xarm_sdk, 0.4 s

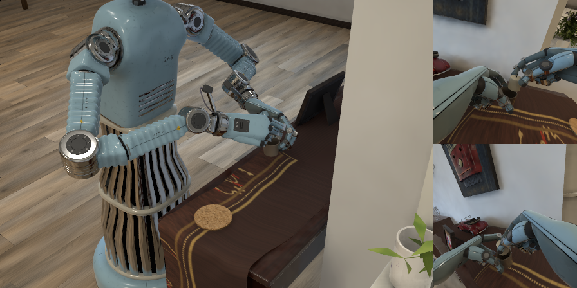R 485 64 151, -28 74 -61, 92 40 6, 3, tips 17 68 127, 16 108 127, 7 67 79, -10 64 57, -22 62 51. L 480 87 85, 26 -73 -64, -95 -29 -5, 45, tips 16 -59 127, 26 -121 128, 7 -119 128, -10 -63 59, -22 -62 51. Camera 1172 -971 875, -55 65 -53, 77 64 -2
right.set_servo_cartesian([485.3, 64.4, 151.0, 174.7, -52.1, 117.5])
right.set_gripper_position(20)
right.move_thumb(17.1, 68.4, 126.9)
right.move_index(16.0, 107.5, 127.4)
right.move_middle(6.7, 67.4, 79.2)
right.move_ring(-10.1, 64.4, 57.4)
right.move_little(-21.9, 62.2, 51.2)
left.set_servo_cartesian([479.8, 87.3, 85.5, -175.3, -50.3, -76.5])
left.set_gripper_position(351)
left.move_thumb(16.3, -59.1, 127.4)
left.move_index(25.7, -120.9, 127.7)
left.move_middle(7.1, -119.5, 127.5)
left.move_ring(-9.7, -63.4, 58.7)
left.move_little(-21.5, -62.2, 51.3)

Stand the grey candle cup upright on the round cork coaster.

right.set_servo_cartesian([482.7, 72.1, 148.7, 174.7, -52.1, 117.4])
right.set_gripper_position(1)
right.move_thumb(15.1, 71.4, 125.9)
right.move_index(17.0, 102.5, 126.4)
right.move_middle(7.7, 66.2, 75.2)
right.move_ring(-10.1, 64.4, 59.4)
right.move_little(-20.9, 62.2, 52.2)
left.set_servo_cartesian([475.4, 82.7, 87.6, -175.0, -50.3, -78.7])
left.set_gripper_position(236)
left.move_thumb(16.3, -63.9, 126.9)
left.move_index(24.7, -115.1, 127.6)
left.move_middle(7.1, -114.7, 126.6)
left.move_ring(-9.6, -65.2, 57.8)
left.move_little(-20.7, -62.1, 50.8)
